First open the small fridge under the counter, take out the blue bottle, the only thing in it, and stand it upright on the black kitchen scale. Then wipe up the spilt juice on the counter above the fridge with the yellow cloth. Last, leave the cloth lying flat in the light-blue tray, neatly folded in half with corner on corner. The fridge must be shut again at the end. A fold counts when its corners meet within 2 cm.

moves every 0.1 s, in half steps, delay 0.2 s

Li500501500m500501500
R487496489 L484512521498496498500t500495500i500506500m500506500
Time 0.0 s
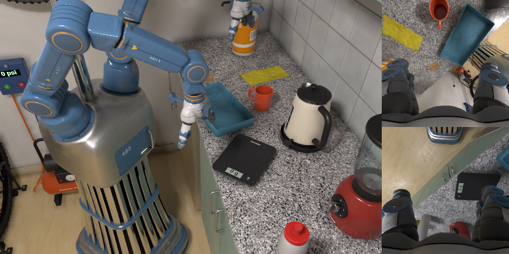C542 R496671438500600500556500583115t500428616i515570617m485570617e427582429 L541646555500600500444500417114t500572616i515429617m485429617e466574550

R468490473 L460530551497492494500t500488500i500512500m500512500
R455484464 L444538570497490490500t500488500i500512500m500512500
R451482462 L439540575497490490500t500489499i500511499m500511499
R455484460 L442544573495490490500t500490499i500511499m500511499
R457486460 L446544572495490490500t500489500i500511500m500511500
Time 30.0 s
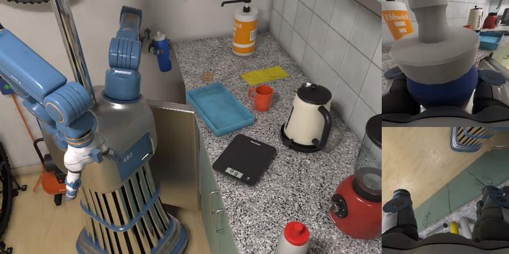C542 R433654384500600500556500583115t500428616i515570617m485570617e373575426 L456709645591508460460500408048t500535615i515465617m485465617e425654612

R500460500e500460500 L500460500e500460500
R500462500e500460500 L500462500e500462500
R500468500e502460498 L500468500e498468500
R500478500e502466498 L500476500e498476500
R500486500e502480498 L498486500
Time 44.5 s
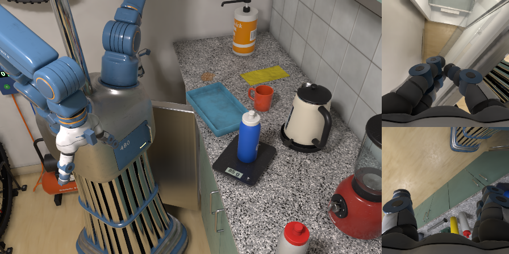C542 R433642384500600500556500583115t500428616i515570617m485570617e373561426 L422726603519598510545500411000t500508616i515492619m485491620e449605603

L423518433500468500500m500502499e481582533
L424518431500468500500e477600530
L422518431500468500500t500499500i500501500m500499500e470610526
L421518433500470500500e460618517
L431528440500472500500e461624505
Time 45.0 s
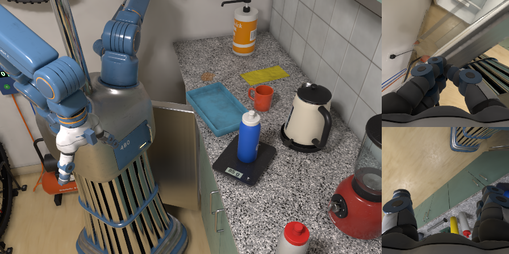C542 R433642384500600500556500583115t500428616i515570617m485570617e373561426 L400731584515598515570500428000t500507615i515493619m485494619e442630611

L444546451500476500500m500499500e472628494
L463562467500484502500e481614482
L483572485t500498499e491580483
L496566496e495552486
L500550498500500500500
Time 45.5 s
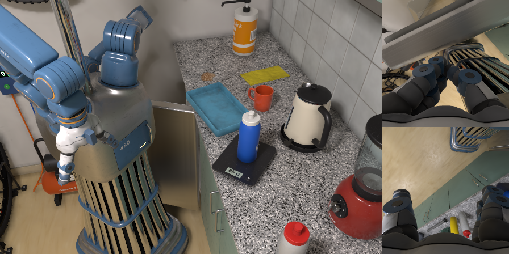C542 R433642384500600500556500583115t500428616i515570617m485570617e373561426 L387745573512598517582500442000t500507615i515493619m485494619e434661609

L500532500
hold
hold
hold
L500500500
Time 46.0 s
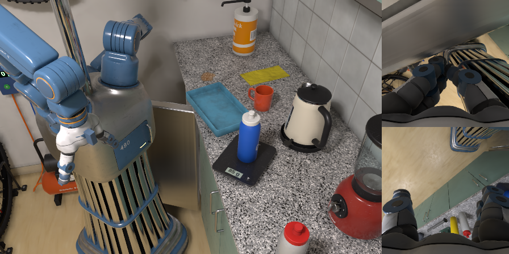C542 R433642384500600500556500583115t500428616i515570617m485570617e373561426 L386752573512598517582500442000t500507615i515493619m485494619e434666608

L502500504
L504500524500506500500
L508500549500514500500
L511500561500516500500
L515500563500516500500
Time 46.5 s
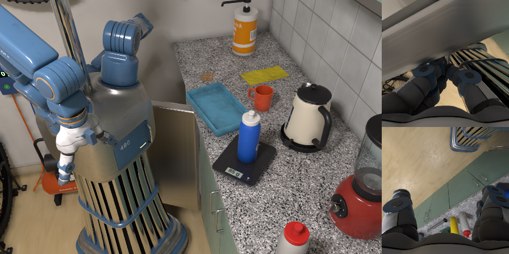C542 R433642384500600500556500583115t500428616i515570617m485570617e373561426 L387752578513598517579500438000t500507615i515493619m485494619e437664608

L520500572500520500500
L525500582500522500500
L531500589502522498500
L535500587504520494500
L539498584507516493500
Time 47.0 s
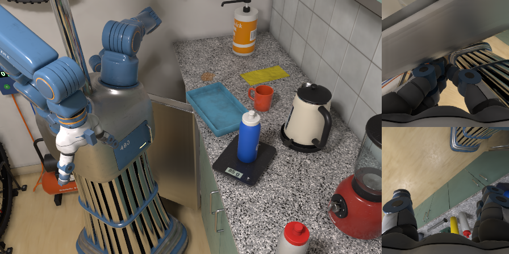C542 R433642384500600500556500583115t500428616i515570617m485570617e373561426 L394752599516598514566500425000t500507615i515493619m485494619e447657609

L541498582507514493500
L545500580507514491500
L552500579507514491500
L554500575507514491500
L556500571507516491500
